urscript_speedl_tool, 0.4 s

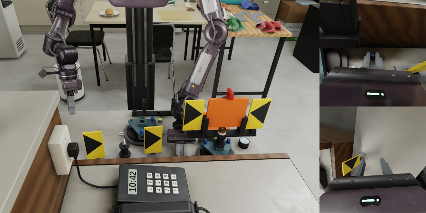R -326 593 794, 3 94 -34, -40 32 86, 44. L 105 742 681, -1 50 -86, -100 0 1, 14. Base. Camera 764, 2 58 81, 100 -3 0

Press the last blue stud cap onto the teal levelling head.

speedl(in_tool([0.000, 0.000, 0.000, 0.00, 0.00, 0.00]), a=5) # right
rq_move(152) # right
speedl(in_tool([-0.024, -0.001, -0.100, 0.00, 0.00, 0.00]), a=5) # left
rq_move(255) # left
set_base([0.000, 0.000, 0.000])
